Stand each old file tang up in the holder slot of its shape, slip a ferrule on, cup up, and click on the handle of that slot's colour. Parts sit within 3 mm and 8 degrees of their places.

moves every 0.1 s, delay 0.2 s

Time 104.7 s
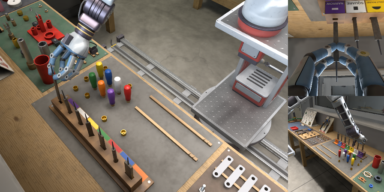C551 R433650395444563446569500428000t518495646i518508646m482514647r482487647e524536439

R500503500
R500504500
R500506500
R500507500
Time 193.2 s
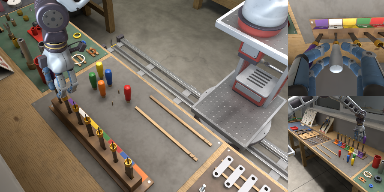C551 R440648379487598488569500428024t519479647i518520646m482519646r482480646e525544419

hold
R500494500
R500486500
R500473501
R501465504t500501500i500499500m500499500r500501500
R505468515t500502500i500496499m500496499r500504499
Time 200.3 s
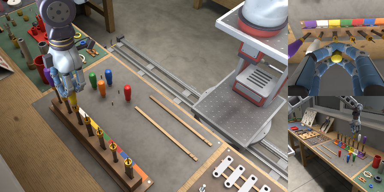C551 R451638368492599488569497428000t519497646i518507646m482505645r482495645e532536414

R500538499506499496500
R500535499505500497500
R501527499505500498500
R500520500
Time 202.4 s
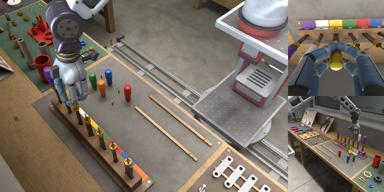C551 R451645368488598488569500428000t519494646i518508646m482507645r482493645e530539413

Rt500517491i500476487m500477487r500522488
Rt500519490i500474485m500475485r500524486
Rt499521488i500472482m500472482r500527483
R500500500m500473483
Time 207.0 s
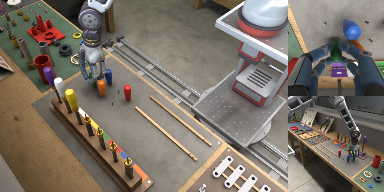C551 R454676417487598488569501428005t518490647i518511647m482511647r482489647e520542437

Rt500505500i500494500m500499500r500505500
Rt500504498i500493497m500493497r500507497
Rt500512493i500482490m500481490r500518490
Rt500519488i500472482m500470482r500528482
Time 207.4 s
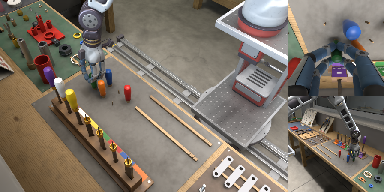C551 R454676417487598488569500428000t518493647i518508648m482509647r482492647e520542437

Rt500520488i500471481m500471481r500528481
Rt499520488i500471481m500471482r500529482
Rm500472482
R500498499
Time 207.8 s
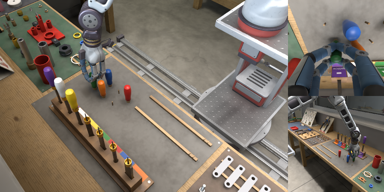C551 R454676417487598488569500428000t519495645i518506646m482505645r482495645e520542437

R500494499
R500487499
R500474497
R501460492
R504450482
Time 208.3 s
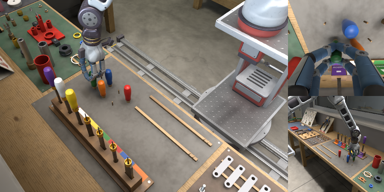C551 R454673417487598488569500428000t519496645i518506646m482505645r482495645e521540437

R507448472
R509450462
R510455455
R511461449
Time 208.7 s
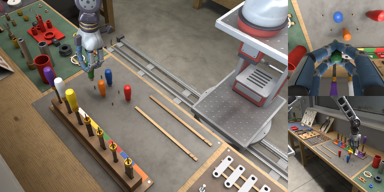C551 R456654410486598488569501428000t519496645i518505646m482505645r482495645e530528434

R510465445
R509470442
R507474441
R503481441
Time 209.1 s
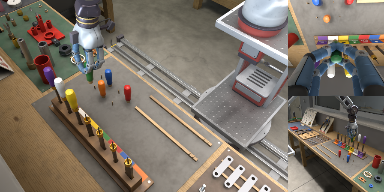C551 R461636389487598488569501428000t519496645i518505646m482505645r482495645e540521425

R499488444
R496495458
R495498474
R496500489
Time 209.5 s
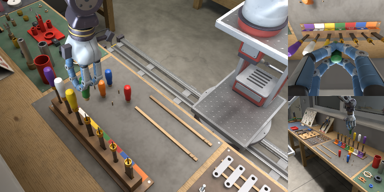C551 R463627361487598488569501428000t519496645i518505646m482505645r482495645e542525412

R498500497
hold
hold
R500504500499500499500
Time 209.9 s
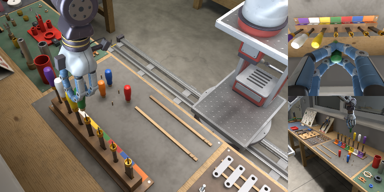C551 R461627356487598488569500428000t519496645i518505646m482505645r482495645e541527410

R500507500500500497500
R499512500501500496500
R499515500500500496500
R500520500500500498500
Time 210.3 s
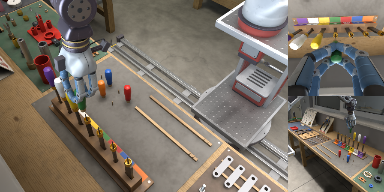C551 R461628356489599488569499428000t519496645i518505646m482505645r482495645e540528410

R500524501
R500530500502499499500
R500534500504500498500
R500537499505500497500
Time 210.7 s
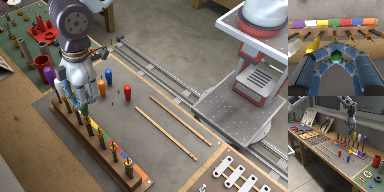C551 R461638356492599489569497428000t519496645i518505646m482505645r482495645e536535408

R501538500506500496500
R500535500505500496500t500519489
R500527499504499498500
R500520499502499499500
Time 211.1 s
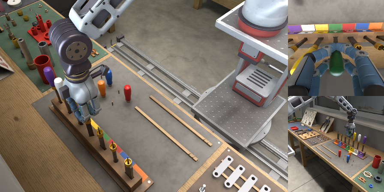C551 R461652357497600496569499428000t518496645i518505645m482505645r482495645e532544404

R500515499
R500511500
R501515500
R502517501
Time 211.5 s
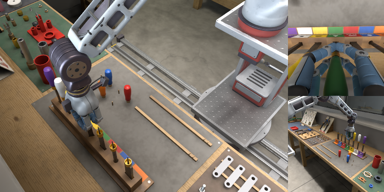C551 R461660356499600499570500428000t519496645i518505645m482505645r482495645e529551402

R502518502t500513493i500479489m500480489r500520489
Rt500506497i500489495m500490495r500510495
R503517502t500499499i500499499m500499499r500500499
R503511501500500500500t500499499i500499499m500500499r500500499
R503503502499500501500i500499499
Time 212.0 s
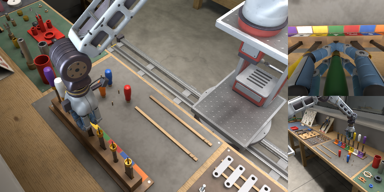C551 R460661356498600498570500428000t519495645i518506646m482505645r482495645e529552402

R502491502497500503500
R502477501495501504500
R501467501494500506500t500498501i500501501m500502501r500498501
R500466501495500506500t500499501i500500501m500500501r500500501
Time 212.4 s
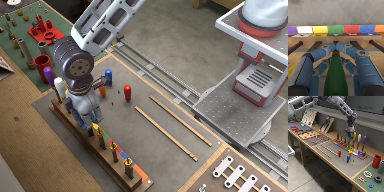C551 R461659356496600496570500428000t519493645i518506646m482507645r482493645e531548403

R500473501496500504500t500500501i500499501m500500501r500500501
R500481500497500503500t500502501m500498501r500502501
R500490500t500503500i500498500m500497500r500503500
R500495500t500502499i500494498m500496498r500505498
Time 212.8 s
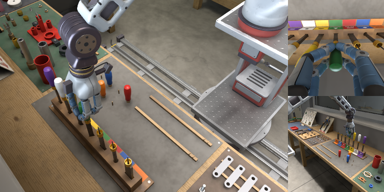C551 R461646356488599488570500428000t519491646i518507647m482508646r482492646e536536407

Rt500511494i500481490m500483491r500518491
R500499500t500519489i500470482m500473483r500528483
Rt499522488i500468479m500470481r500531480
hold
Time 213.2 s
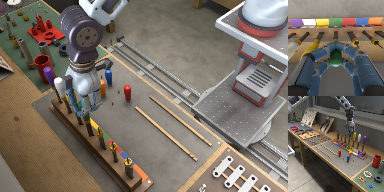C551 R461644357487598487570500428000t519493646i518505647m482506646r482493646e537534408

R500501500
R500503499t500520488i500470480m500472482r500530481
R500504499t500512493i500479487m500481489r500520488
R500503499t499497499i500499497m500500498r500501497
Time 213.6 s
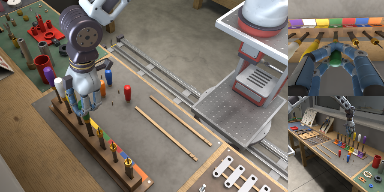C551 R461644357487598487570500428000t519495645i518504646m482504645r482494646e537534408

Rt499487501i500514500m500514501r500488500
Rt499487502i500515501m500515502r500487501
Rt500488502i500513502r500487502
Rm500506501
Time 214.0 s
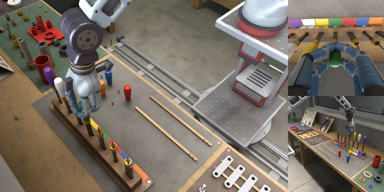C551 R461645356487598487570500428001t519490645i518507645m482507645r482491645e537535407

Rt500499500r500497500
Rr500500499
Rr500501500
hold
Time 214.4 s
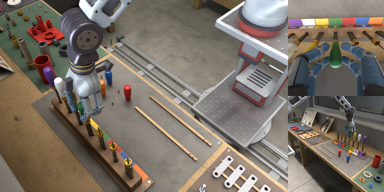C551 R461645356487598487570500428024t519479647i518519647m482519647r482479647e537535407

R500499500
R500494500
R500487500
R501477502
R503470505t500501500i500499500m500499500r500501500
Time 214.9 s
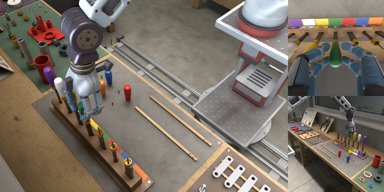C551 R461644356487598487570500428024t518480647i518520647m482520647r482480647e537534407

R510474517
R517485529
R523502539
R527518544
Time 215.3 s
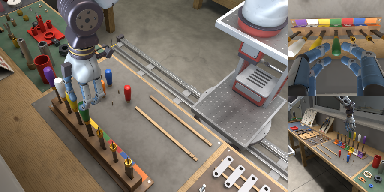C551 R464633361487598487570500428022t518481647i518519647m482519647r482481647e543524413

R528527546
R527530545
R526534543
R525537541
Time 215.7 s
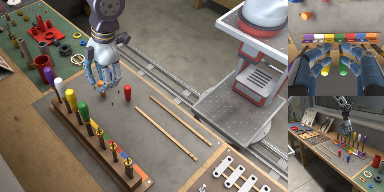C551 R474639378486598487570500428022t518481647i518519647m482519647r482481647e546518420

R522539536
R519539531
R513532521
R507521512
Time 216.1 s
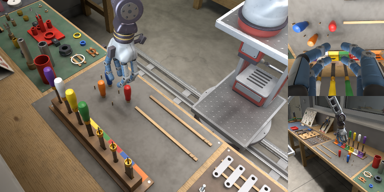C551 R486657397487598487570500428022t518481647i518519647m482519647r482481647e541519426

R503511505
hold
hold
hold
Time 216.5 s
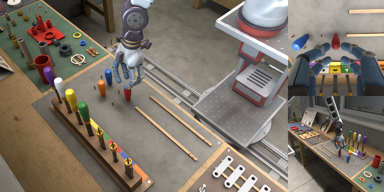C551 R488665402487598487570500428022t518481647i518519647m482519647r482481647e539522426

R500505500
R500513500501501500500
R500521500
R500525500t500502500i500498500m500498500r500502500
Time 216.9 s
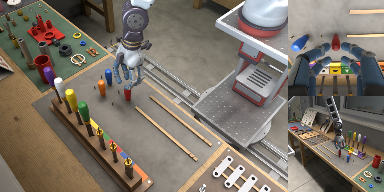C551 R488668402487598488569500428022t518481647i518519647m482519647r482481647e537523426

R500521500t500506500i500495500m500495500r500505500
R500512500i500495500m500495500r500505500
R500505500t500506500i500495500m500495500r500505500
Rt500506500i500495500m500495500r500505500
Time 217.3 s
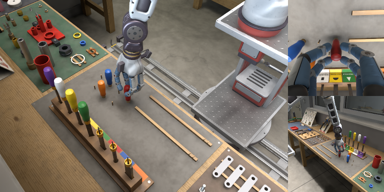C551 R488676402487598488569501428015t518485647i518516647m482516647r482484647e533529424

Rt500506500i500495500m500495500r500505500
Rt500506500i500495500m500495500r500505500
Rt500505500i500495500m500494500r500505500
Ri500495500m500499500r500506500
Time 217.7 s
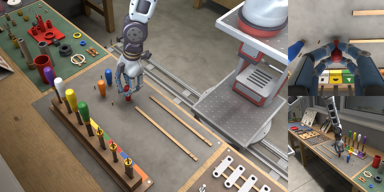C551 R488676402487598488569501428002t518492647i518510647m482511647r482489647e533530424

Rt500505498i500493497m500493497r500507497
Rt500513493i500482490m500481490r500518490
Rt500520487i500472482m500470482r500528482
Rt500523486i500468480m500469480r500530481
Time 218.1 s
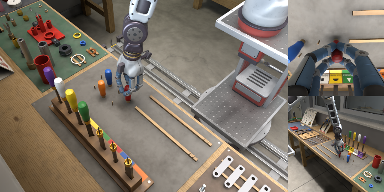C551 R488676402487598488569501428000t519495647i518507647m482508647r482493647e533530424

Rt499522487m500470481
Ri500469481r500529482
R500499500
R500495500
R499488499
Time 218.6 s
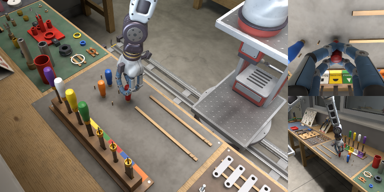C551 R488676402487598488569501428000t519497646i518507646m482505645r482495645e532530424

R498476494
R498465488
R495457477
R493454467
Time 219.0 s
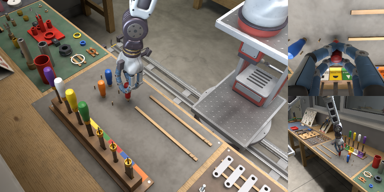C551 R488671401487598488569501428000t519497646i518507646m482505645r482495645e535526424

R492456460
R491458456
R489462453
R488463452
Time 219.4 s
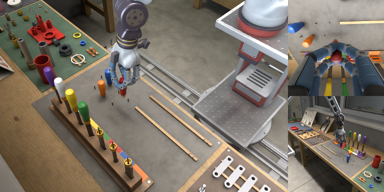C551 R486652388486598488569501428000t519497646i518507646m482505645r482495645e546517421

R486466450
R485469449
R482475450
R481481453
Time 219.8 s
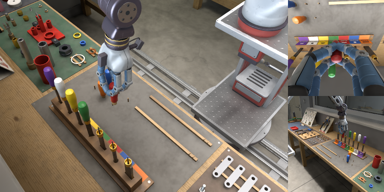C551 R481636367487598489569501428000t519497646i518507646m482505645r482495645e550516415

R484490465
R489496478
R494499490
hold
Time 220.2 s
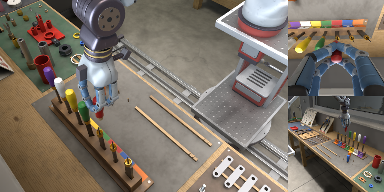C551 R473627347487598489569501428000t519497646i518507646m482505645r482495645e547525405

R500500500499500500500
hold
hold
R500503501
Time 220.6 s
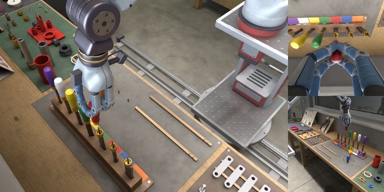C551 R472627345487598488569500428000t519497646i518507646m482505645r482495645e547525405

R501507501
R502512501
R502515501
R500520501
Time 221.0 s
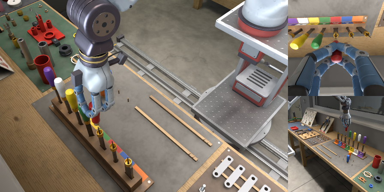C551 R472628345487598488569500428000t519497646i518507646m482505645r482495645e547526405

R499524500
R498530500502499498500
R498534499504499496500
R498538499506500494500
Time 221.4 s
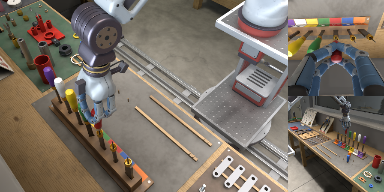C551 R472637346487598488569500428000t519497646i518507646m482505645r482495645e545529403

R500538500507500493500
R500535500506500494500
R500527499504500496500
R500519499
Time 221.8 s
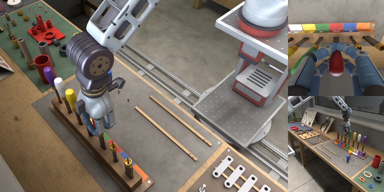C551 R472652345495600496570500428000t519497646i518506646m482505645r482495645e538542398

R500514500500500499500
R500511500
R500515500
R501516501
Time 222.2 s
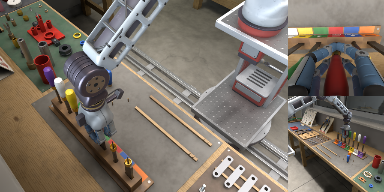C551 R472660345499600499570500428000t519497646i518506646m482505645r482495645e535549395

R502517502t500515492i500477487m500479488r500521488
Rt500508496i500487494m500489495r500511495
Rt500501499i500497499m500499499r500501499
R502511502500500500500t500501499r500501499
R502503502498500502500t500501499i500497499r500501499
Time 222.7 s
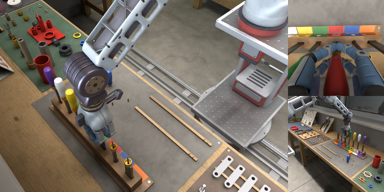C551 R471661345498600498570500428000t519495646i518507646m482506646r482494646e535550395

R502490502497500503500
R502477502495500505500i500497498
R501467501494500506500
R501466501495500506500
